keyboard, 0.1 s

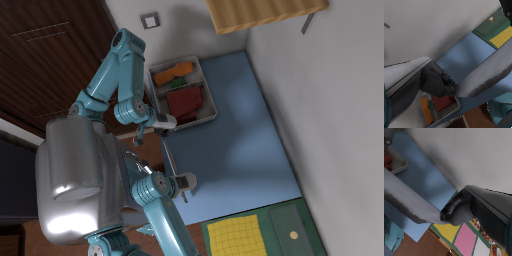R -93 792 105, -20 98 -7, 93 21 31, 1, tips 13 34 125, 21 48 125, 5 51 126. L -158 792 296, -20 98 -7, -92 -21 -32, 0, tips 13 -34 125, 21 -49 125, 4 -50 125. Base. Camera 2044, -7 93 37, 100 7 0

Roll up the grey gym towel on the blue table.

R> a4 r6 s1 j1 x1 L> a4 r6 s2 j1 x1
